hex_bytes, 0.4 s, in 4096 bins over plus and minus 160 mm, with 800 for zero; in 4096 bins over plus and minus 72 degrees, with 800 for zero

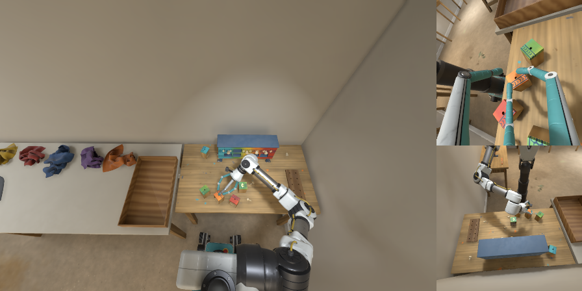R 11 1095 354, -60 68 -42, 28 67 69, 37, tips 0 -24 199, 21 13 200, -21 13 200. Base. Camera 2040, 0 84 55, 100 0 0

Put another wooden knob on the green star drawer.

82D7B9837609612500CCE8008008007FE7F47FF800800800800800800
